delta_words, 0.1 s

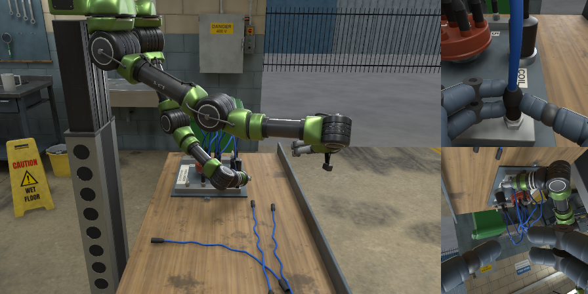R 270 408 1009, -44 54 72, -89 -20 -40, 24, tips 0 -21 129, 12 20 131, -12 20 130. L 74 668 1344, -4 40 92, 100 9 1, 9, tips 0 12 126, 12 -15 131, -12 -14 130. Base. Camera 750, 0 36 93, 100 -1 0

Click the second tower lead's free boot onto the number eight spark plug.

R right 0 close 1t500500500i500500500m500499500 L left 2 down 4 away 1 tipaway 0 open 1t500502500i500498500m500499500 B500500500
